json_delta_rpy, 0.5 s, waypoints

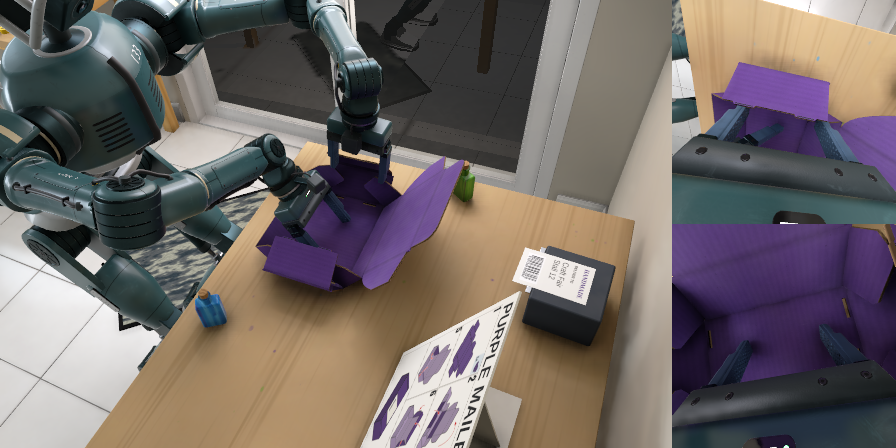R 508 -6 18, 56 -2 -83, -4 -100 0, 95. L 519 115 89, -8 0 -100, 100 -6 -8, 91. Base. Camera 854 -636 852, -31 59 -74, 92 38 -9

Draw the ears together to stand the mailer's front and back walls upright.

{"right": {"position": {"x": 0.1, "y": -1.0, "z": -7.2}, "rotation": {"roll": -0.7, "pitch": 0.8, "yaw": -0.1}, "grip": 0.87}, "left": {"position": {"x": -11.7, "y": 1.3, "z": -7.7}, "rotation": {"roll": 0.2, "pitch": 4.7, "yaw": 0.5}, "grip": 0.75}}
